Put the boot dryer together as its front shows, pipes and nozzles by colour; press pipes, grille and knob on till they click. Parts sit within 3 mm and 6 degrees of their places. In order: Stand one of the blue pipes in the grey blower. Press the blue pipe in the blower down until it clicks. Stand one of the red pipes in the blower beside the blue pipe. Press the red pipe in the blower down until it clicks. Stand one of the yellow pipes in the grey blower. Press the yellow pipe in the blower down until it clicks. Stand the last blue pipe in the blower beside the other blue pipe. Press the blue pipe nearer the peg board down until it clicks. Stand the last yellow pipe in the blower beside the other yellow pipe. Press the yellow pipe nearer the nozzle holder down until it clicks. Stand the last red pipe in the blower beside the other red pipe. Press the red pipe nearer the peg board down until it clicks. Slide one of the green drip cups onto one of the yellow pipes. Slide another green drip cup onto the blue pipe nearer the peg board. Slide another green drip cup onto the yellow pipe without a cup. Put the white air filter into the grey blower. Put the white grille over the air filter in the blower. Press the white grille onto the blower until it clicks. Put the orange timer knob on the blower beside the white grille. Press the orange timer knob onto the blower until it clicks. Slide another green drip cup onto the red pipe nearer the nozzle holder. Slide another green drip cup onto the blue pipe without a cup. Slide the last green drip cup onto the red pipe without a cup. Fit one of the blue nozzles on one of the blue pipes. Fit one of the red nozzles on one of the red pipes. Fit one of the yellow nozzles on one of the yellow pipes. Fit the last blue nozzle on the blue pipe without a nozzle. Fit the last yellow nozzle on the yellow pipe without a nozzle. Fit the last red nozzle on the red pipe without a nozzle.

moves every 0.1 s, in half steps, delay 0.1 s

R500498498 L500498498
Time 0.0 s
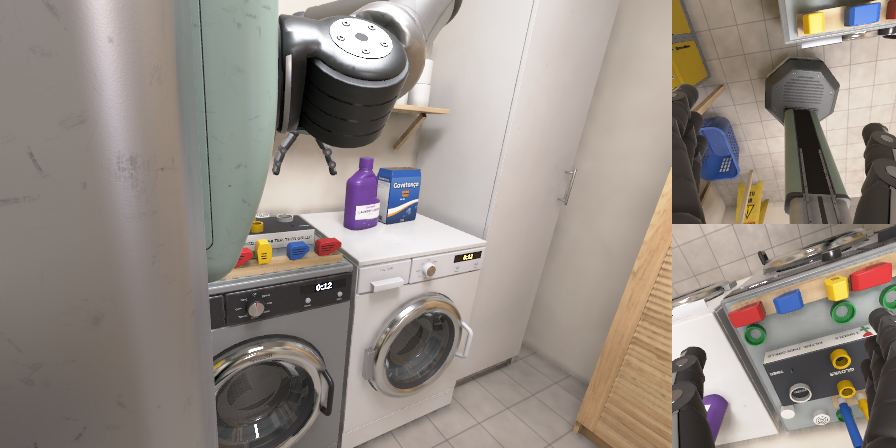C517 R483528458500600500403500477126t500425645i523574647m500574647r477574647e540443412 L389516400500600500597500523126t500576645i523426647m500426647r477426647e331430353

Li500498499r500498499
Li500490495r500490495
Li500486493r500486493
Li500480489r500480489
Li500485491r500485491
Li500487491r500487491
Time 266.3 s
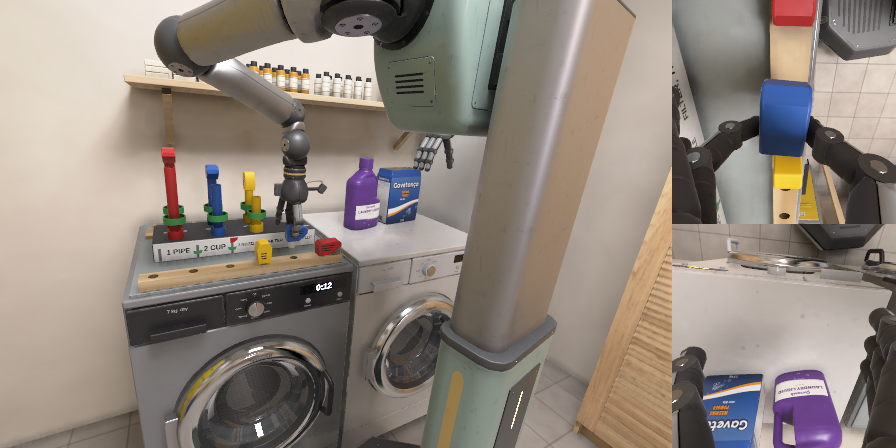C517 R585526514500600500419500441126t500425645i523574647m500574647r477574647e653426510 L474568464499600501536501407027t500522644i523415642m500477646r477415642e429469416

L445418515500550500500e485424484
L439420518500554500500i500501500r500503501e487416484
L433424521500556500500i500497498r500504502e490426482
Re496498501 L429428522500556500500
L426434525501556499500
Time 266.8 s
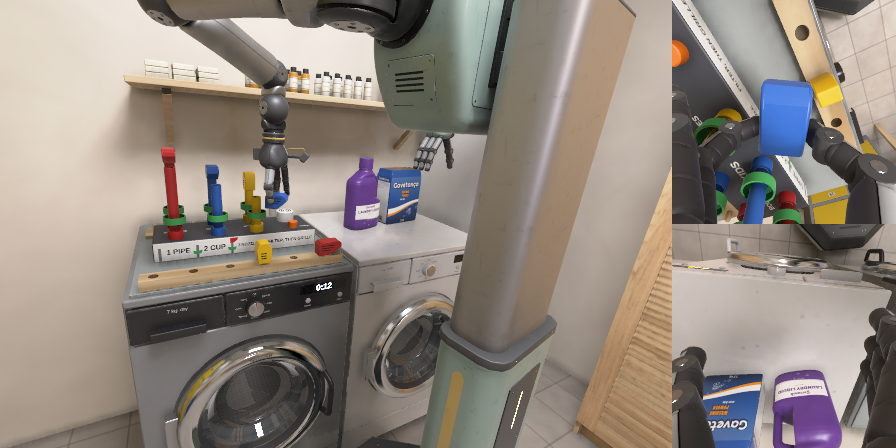C517 R585525514500600500419500441126t500425645i523574647m500574647r477574647e652425510 L458547470500600501488501401027t500522644i523416643m500477646r477420644e425449411

L421440525501558499500e503446489
L416444526500560500500e510436502
L412454525500560500500e510454504
L409462522500562500500e510468507
L409468516500564503500
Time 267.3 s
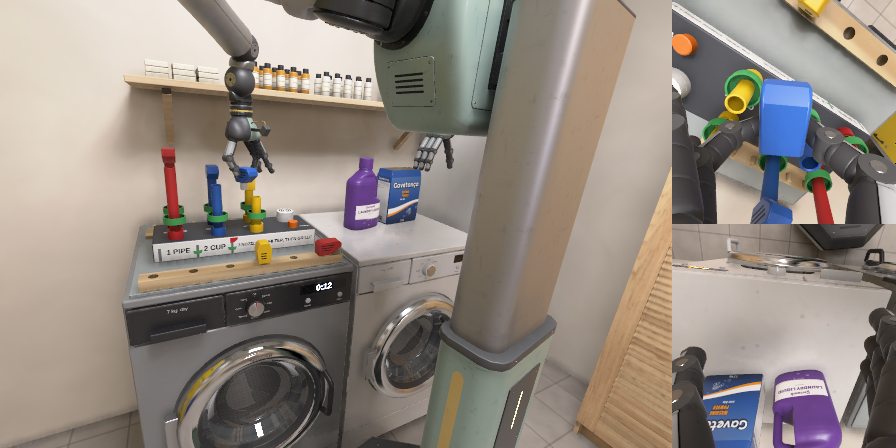C517 R585525514500600500419500441126t500425645i523574647m500574647r477574647e653426510 L436533477502600501438502422027t500522644i523414642m500477646r477421645e425435407

L415476511500560503500
L428490501499550504500
L452496497499534504500
hold
L499500496500504500500
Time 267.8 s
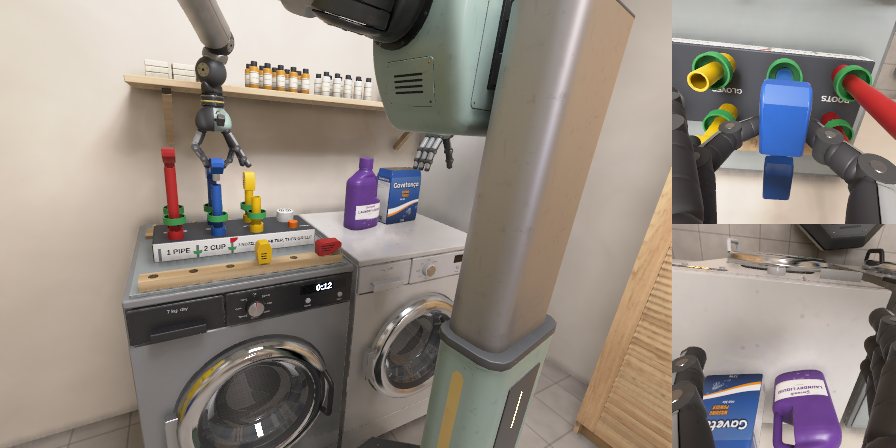C517 R585525514500600500419500441126t500425645i523574647m500574647r477574647e653426510 L417529479500600500411500455027t500522644i523414642m500477646r477421645e427431409

hold
hold
L501502496503498500500
L500504494504496501500
L500508494
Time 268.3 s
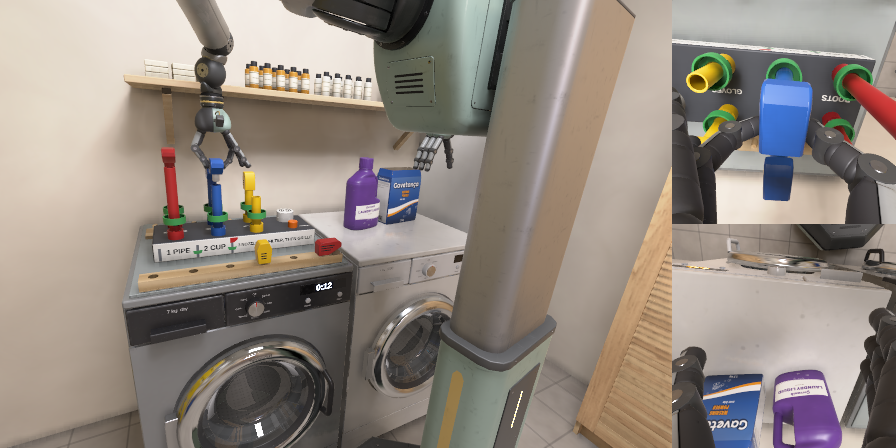C517 R585525514500600500419500441126t500425645i523574647m500574647r477574647e653426510 L418529479500600501411501455027t500522644i523414642m500477646r477421645e427431409

L501512496
L501518496
L500524497
L500526497
L500524497
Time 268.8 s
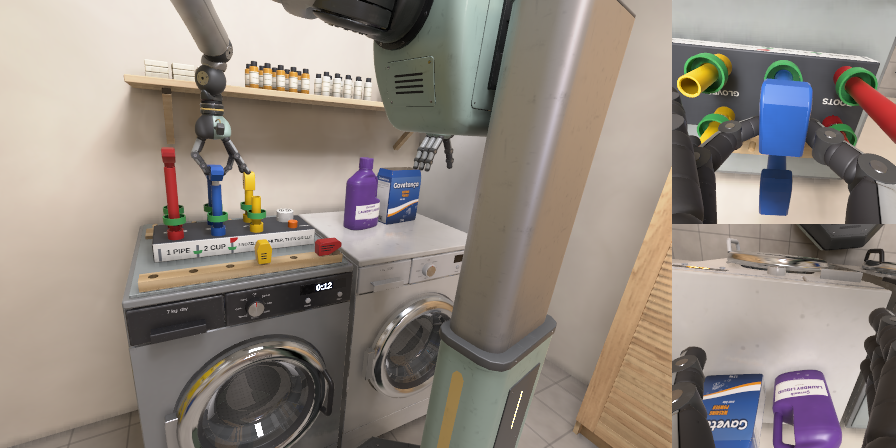C517 R585525514500600500419500441126t500425645i523574647m500574647r477574647e653426510 L418535478500600502411500455027t500522644i523414642m500477646r477421645e426434408

L500516497
L501508499
L503504497
hold
hold
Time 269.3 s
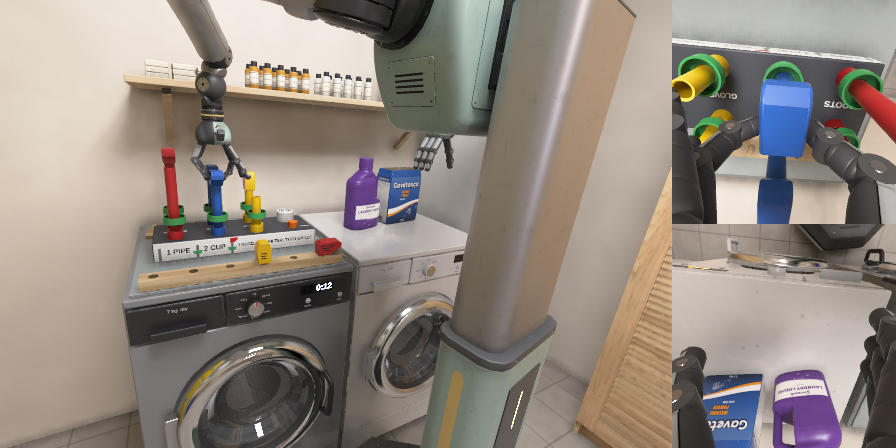C517 R585525514500600500419500441126t500425645i523574647m500574647r477574647e653426510 L418537479500600502411501454027t500522644i523414642m500477646r477421645e426436409

Lt500482493i500498499m500529487r500501500
L500504497500498500500t500494498i500499500m500511497
L501504496500500500500t500501500m500500501r500499500
Lm500499500r500499500
hold
L500502497t500501500m500499500
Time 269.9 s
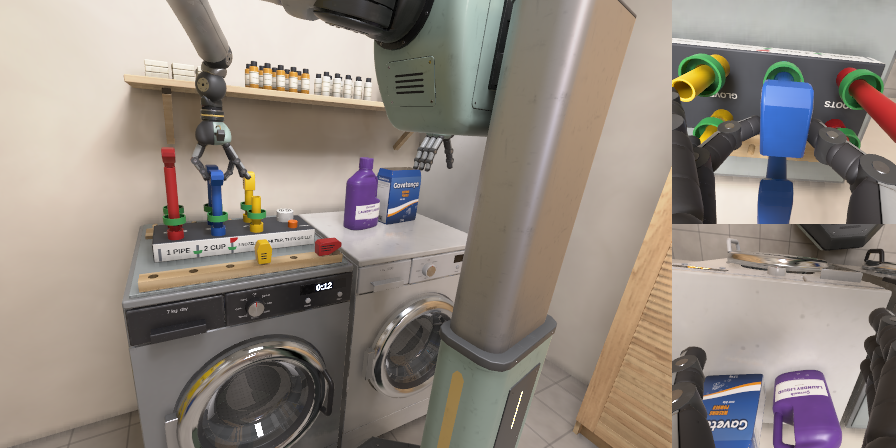C517 R585525514500600500419500441126t500425645i523574647m500574647r477574647e653426510 L418538479500600502411501454031t500525645i523414642m500476647r477421645e425436409

Lt500503500i500498499m500498500r500499499
Lt500508500i500493495m500493500r500491495
L503494497t500509500i500494496m500493500r500486492
L500488497t500506500i500490492m500496500r500484490
L500474497i500489491r500487491
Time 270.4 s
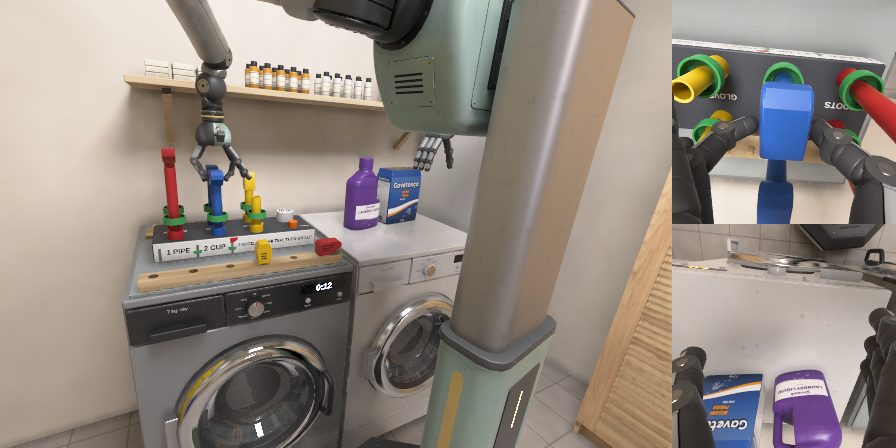C517 R585525514500600500419500441126t500425645i523574647m500574647r477574647e653426510 L418538479500600502411501455043t500530645i523410639m500470646r477414641e425436409

L503460494500496500500i500492494r500490492
L523454478503480500500i500493495
L543456461503458500500r500496497
L551476444501446499500
L549498435501440499500i500499499r500499499
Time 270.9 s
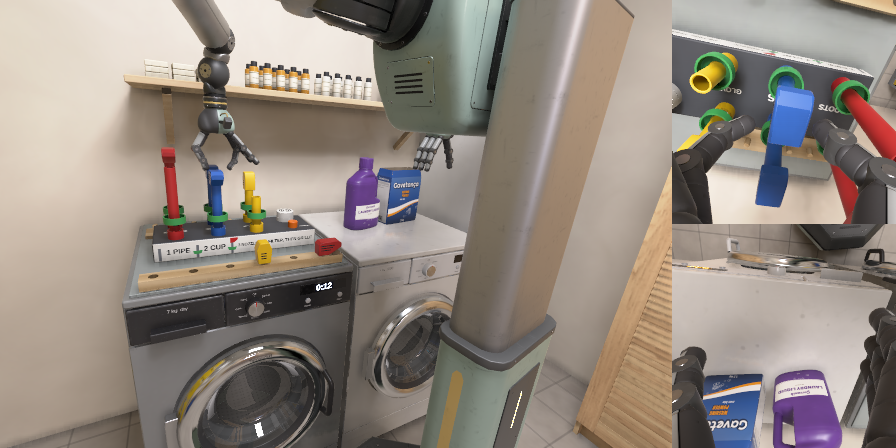C517 R585525514500600500419500441126t500425645i523574647m500574647r477574647e653426510 L423528473499600503422501437047t500533645i523399630m500469646r477398630e423432399

L542518428501438499500i500498498
L536528428500438497500e486520449
L533540434499438499500e489522460
L536552440499436499500e490530470
L543564452499438499500
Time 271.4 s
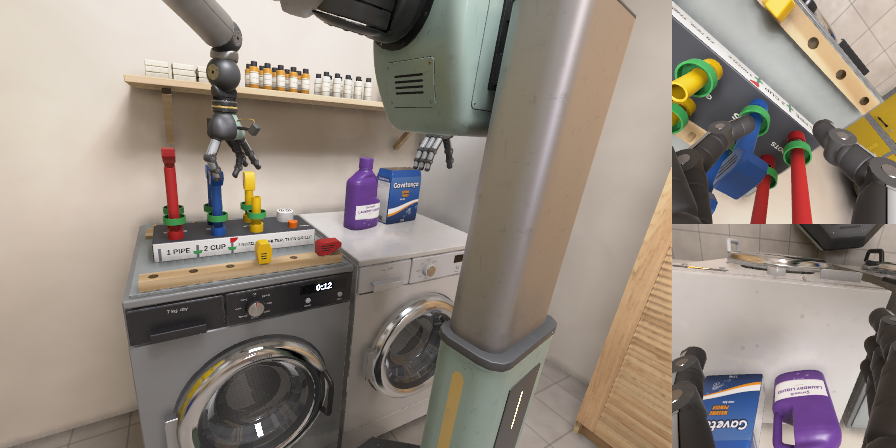C517 R585525514500600500419500441126t500425645i523574647m500574647r477574647e653426510 L433534457498600503464502407047t500533645i523399631m500469646r477398629e420437387

L547570468499440499500
L551576483499444499500
L555580496499450499500
L555580508499454499500e505546551
L552578513500458497500e511546554
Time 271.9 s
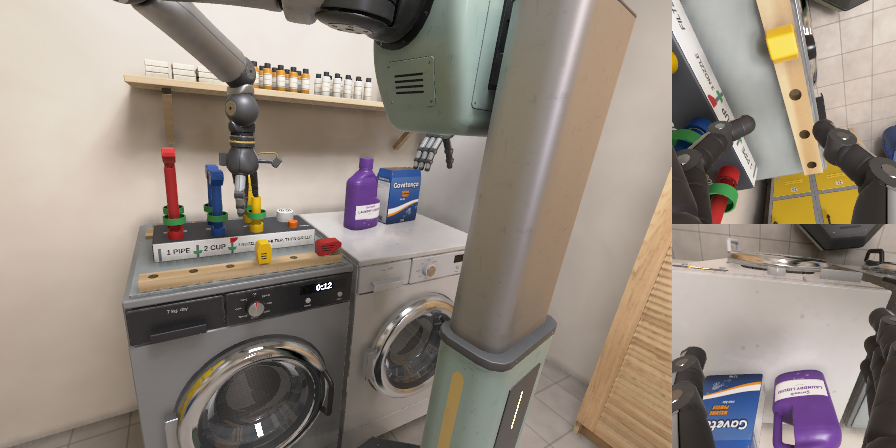C517 R585525514500600500419500441126t500425645i523574647m500574647r477574647e653426510 L446554450498600500518501402047t500533645i523399631m500469646r477398629e419449390

L545572515501466499500
L535562510501476499500
L520536503500488500500
hold
L500498497
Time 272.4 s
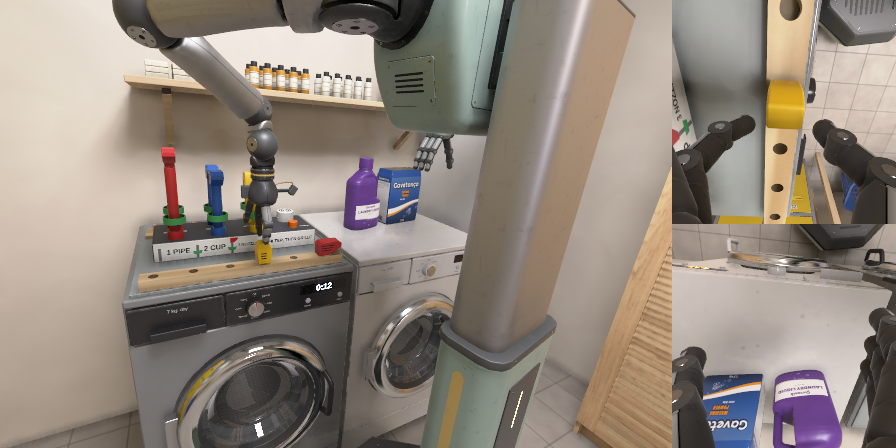C517 R585526514500600500419500441126t500425645i523574647m500574647r477574647e653425510 L456571453500600499544500410047t500533645i523399631m500469646r477398629e421460402

hold
L500502497t500499500i500498498m500502500
L500516497t500496500m500505500
L500532497
L500534497t500496500m500505500
